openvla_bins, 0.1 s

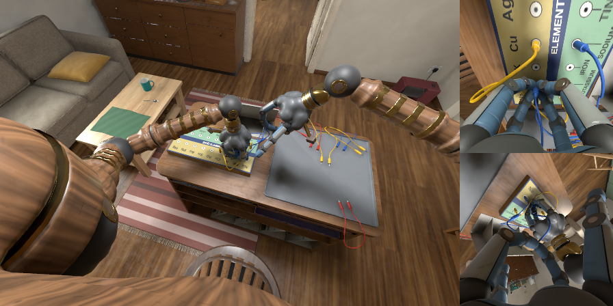R 134 -98 717, -54 31 78, -78 -52 -34, 0, tips 0 -8 164, 129 0 171, 0 7 164, -115 0 177. L 38 8 894, 13 59 80, -45 -68 58, 5, tips 0 12 178, 14 0 178, 0 -13 179, -11 0 178. Base. Camera 811, 0 -55 -83

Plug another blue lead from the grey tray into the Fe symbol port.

128 128 128 128 128 128 1 128 128 128 128 128 128 128 128 128 128 128 128 128 128 128 128 128 128 0 128 128 128 128 128 128 128 128 128 128 128 128 128 128 128
